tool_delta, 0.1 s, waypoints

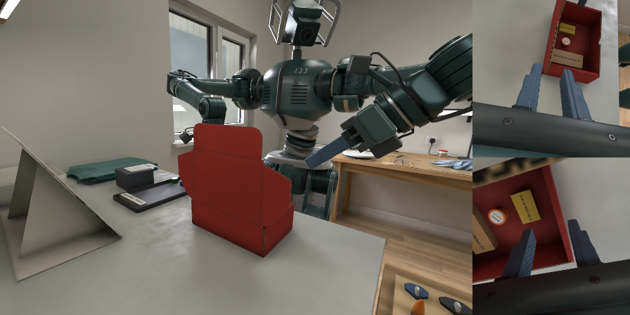R -66 209 622, 0 100 -1, -76 0 65, 41. L 143 83 371, -61 64 47, 60 -2 80, 24. Base. Camera 1127, 0 22 98, 100 -2 0

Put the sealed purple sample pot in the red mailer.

R489576500499499506500 L500500500 B500500500
